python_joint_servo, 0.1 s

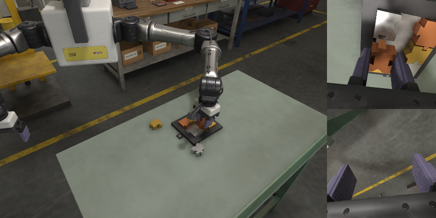R joints 86 47 -87 102 -92 91 -125, 529 -240 99, 0 0 -100, 0 -100 0, 94. L joints 85 68 -91 88 88 -85 -43, 522 494 66, 0 0 -100, -89 -46 0, 35. Torso joints 279. Base. Camera 1139 226 690, -75 12 -65, 16 99 0
right.servo_j([1.506, 0.825, -1.524, 1.786, -1.614, 1.580, -2.182])
right.gripper.move(0.094)
left.servo_j([1.482, 1.193, -1.584, 1.527, 1.543, -1.477, -0.759])
left.gripper.move(0.035)
torso.move(0.279)
base.move(0.000, 0.000, 0.000)

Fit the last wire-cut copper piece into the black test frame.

left.servo_j([1.478, 1.190, -1.584, 1.523, 1.542, -1.473, -0.759])
left.gripper.move(0.000)
